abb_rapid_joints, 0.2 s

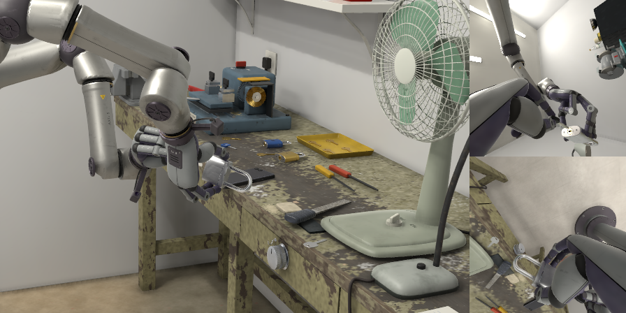R joints 11 35 77 19 52 115, 626 -294 146, 65 70 -30, -32 -10 -94, 50, tips 17 18 137, 25 84 138, 6 84 138, -11 28 71. L joints -25 72 101 -51 -94 -61, 556 -232 166, 72 -68 11, 58 52 -62, 0, tips 17 -42 136, 23 -58 138, 6 -32 80, -11 -28 71. Camera 415 -1747 608, 16 95 -28, 99 -16 3
T_ROB_R: MoveAbsJ [11.0,35.4,77.3,18.6,51.6,115.0], vmax, fine, tool0;
T_ROB_R: g_MoveTo 49.6;
T_ROB_R: Set_thumb [17.0,18.2,136.6];
T_ROB_R: Set_index [25.5,84.2,137.8];
T_ROB_R: Set_middle [5.5,84.3,137.9];
T_ROB_R: Set_ring [-11.0,27.7,70.7];
T_ROB_L: MoveAbsJ [-25.4,72.1,101.3,-50.8,-93.9,-60.8], vmax, fine, tool0;
T_ROB_L: g_MoveTo 0.0;
T_ROB_L: Set_thumb [16.8,-41.9,136.3];
T_ROB_L: Set_index [23.0,-57.6,137.7];
T_ROB_L: Set_middle [5.5,-32.3,79.9];
T_ROB_L: Set_ring [-11.0,-27.6,70.6];

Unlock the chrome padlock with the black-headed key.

T_ROB_R: MoveAbsJ [11.0,35.3,77.4,18.5,51.6,115.0], vmax, fine, tool0;
T_ROB_R: g_MoveTo 35.1;
T_ROB_R: Set_thumb [18.3,52.2,127.7];
T_ROB_R: Set_index [24.5,66.8,134.5];
T_ROB_R: Set_middle [5.5,67.2,132.6];
T_ROB_R: Set_ring [-11.0,27.7,70.3];
T_ROB_L: MoveAbsJ [-25.7,73.0,100.6,-49.5,-95.1,-61.3], vmax, fine, tool0;
T_ROB_L: Set_thumb [20.8,-57.5,131.0];
T_ROB_L: Set_index [21.8,-44.1,132.1];
T_ROB_L: Set_middle [5.5,-32.2,79.2];
T_ROB_L: Set_ring [-11.0,-27.6,70.7];
